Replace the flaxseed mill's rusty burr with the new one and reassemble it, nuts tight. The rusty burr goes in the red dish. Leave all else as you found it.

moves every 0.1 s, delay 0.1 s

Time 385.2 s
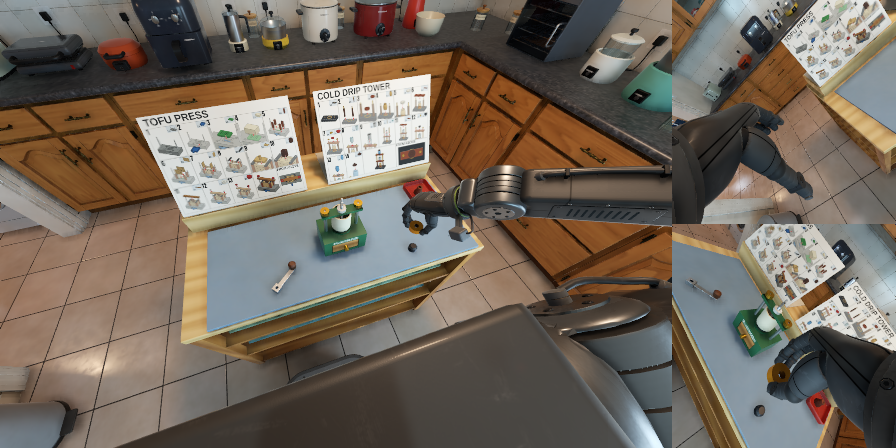C554 R544611329501600500434501575024t513519604i520554606m505556605r491536547l482535543e620536275 L362570261500600500529500404081t513510603i518411604m503411605r489410602l476412586e393532169 E483554

R440484538501515501500e451619556
R439485536501515501500t501519495m500492497e437581562
R436484535501514500500e435531568
R436486534501514499500e441491568
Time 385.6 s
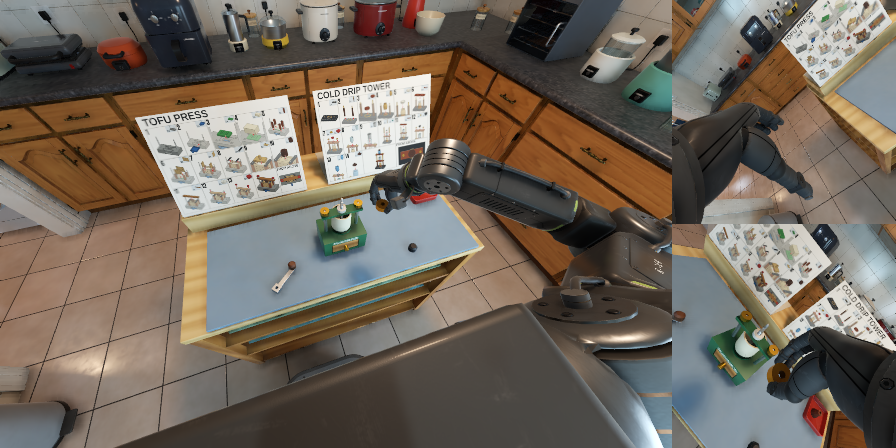C554 R524606342500600500448500585024t513519604i520554606m505556605r491536547l482535543e608575292 L362570261500600500529500404081t513510603i518411604m503411605r489410602l476412586e393532169 E483554

R443495532501515499500e447474559
R453507528502516499500e453473546
R468519519502514500500e466483529
R482525511502510500500e478492516
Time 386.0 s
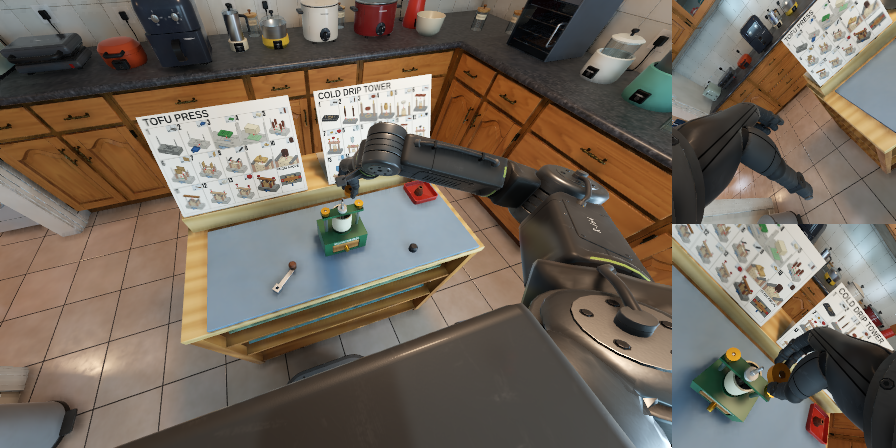C554 R506606352502600500463501593024t513519604i520554606m505556605r491536547l482535543e590572312 L363570261500600500529500404081t513510603i518411604m503411605r489410602l476412586e394532169 E483554

R493521504501506501500e490496507
Re495498503
hold
Rt500513497i499494499m500494498
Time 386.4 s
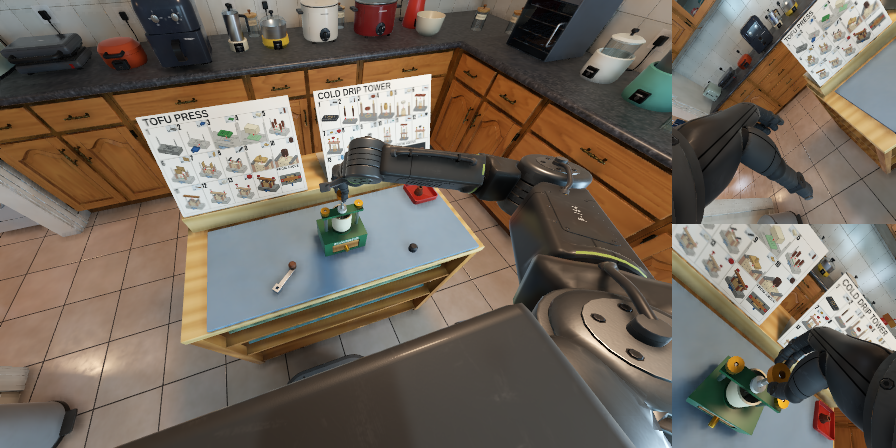C554 R503612354501600501470500595024t513519604i520554606m505556605r491536547l482535543e584570316 L362570261500600500529500404081t513510603i518411604m503411605r489410602l476412586e394532169 E483554

hold
hold
Ri499493498
hold
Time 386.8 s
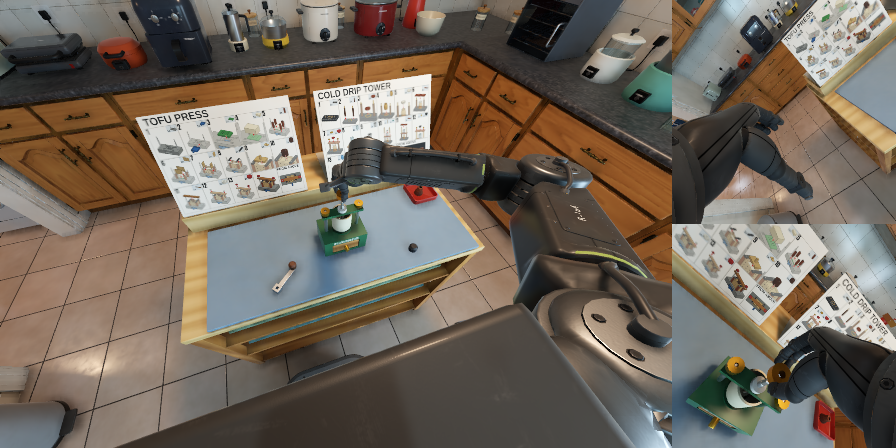C554 R503612354501600501470499595024t512519604i520554606m505557605r491536547l482535543e585570316 L362570261500600500529500404081t513510603i518411604m503411605r489410602l476412586e394532169 E483554

R502499499
hold
hold
hold
R501504499
